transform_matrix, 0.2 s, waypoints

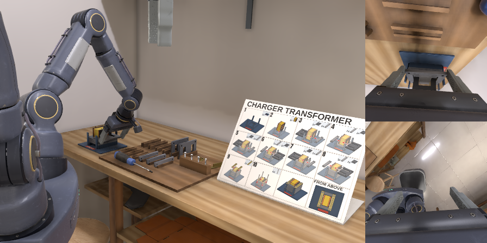R 346 -279 481, 0 0 -100, 0 -100 0, 110. L 277 555 55, -34 47 -82, -81 -58 0, 96. Base. Camera 260 -889 493, 20 95 -25, 98 -20 3
right matrix: 1.000 0.000 -0.002 0.346 0.000 -1.000 0.001 -0.279 -0.002 -0.001 -1.000 0.481; gripper: 0.110
left matrix: 0.477 -0.811 -0.338 0.277 -0.661 -0.585 0.470 0.555 -0.579 -0.001 -0.815 0.055; gripper: 0.096
base: 0.000 0.000 0.000

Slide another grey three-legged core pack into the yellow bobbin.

right matrix: 1.000 0.000 -0.001 0.346 0.000 -1.000 0.001 -0.279 -0.001 -0.001 -1.000 0.481
left matrix: 0.478 -0.811 -0.338 0.268 -0.660 -0.585 0.471 0.567 -0.579 -0.002 -0.815 0.054; gripper: 0.086
